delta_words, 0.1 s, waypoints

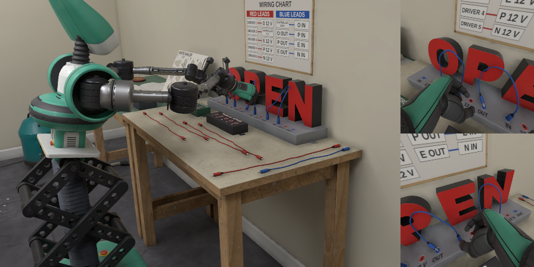R 192 449 1825, 17 72 68, 97 1 -24, 11, tips 15 28 124, 16 66 125, 6 43 74, -10 40 66, -22 39 59. L 117 460 1964, 64 71 -29, -41 0 -91, 12, tips 15 -29 125, 15 -67 126, 6 -44 74, -10 -40 66, -22 -39 59. Base. Camera 578, -2 31 95, 100 6 0

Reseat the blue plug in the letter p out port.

R left 1 near 2 tipnear 1 ccw 1 open 1t500500501i500500500m501500500r500500500l500500500 L down 1 tipaway 1 cw 1 tipleft 1 open 1t500500500i500500500m500500500r500500500l500501499 B500500500
